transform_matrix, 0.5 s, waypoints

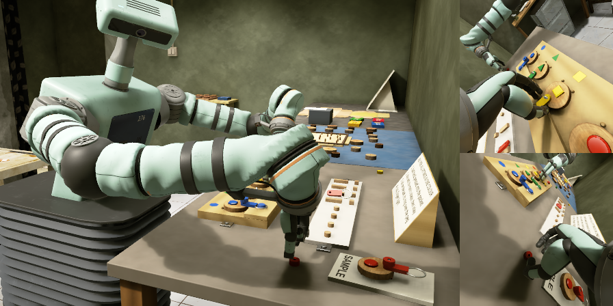R 665 -278 823, 0 0 -100, 2 100 0, 15, tips 14 20 91, 14 58 92, 5 36 62. L 537 46 839, 0 0 -100, -5 100 0, 25, tips 12 -21 105, 20 -59 105, 6 -58 105. Base. Camera 776 -846 1118, -35 91 -23, 93 37 1
right matrix: -1.000 0.018 0.001 0.665 0.018 1.000 -0.001 -0.278 -0.001 -0.001 -1.000 0.823; gripper: 0.015; thumb: 0.014 0.020 0.091; index: 0.014 0.058 0.092; middle: 0.005 0.036 0.062
left matrix: -0.999 -0.052 0.003 0.537 -0.052 0.999 0.001 0.046 -0.003 0.001 -1.000 0.839; gripper: 0.025; thumb: 0.012 -0.021 0.105; index: 0.020 -0.059 0.105; middle: 0.006 -0.058 0.105
base: 0.000 0.000 0.000

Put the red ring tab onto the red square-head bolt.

right index: 0.014 0.059 0.092; middle: 0.005 0.036 0.061
left matrix: -0.999 -0.052 0.003 0.538 -0.052 0.999 0.001 0.045 -0.003 0.001 -1.000 0.857; gripper: 0.024; index: 0.020 -0.058 0.105
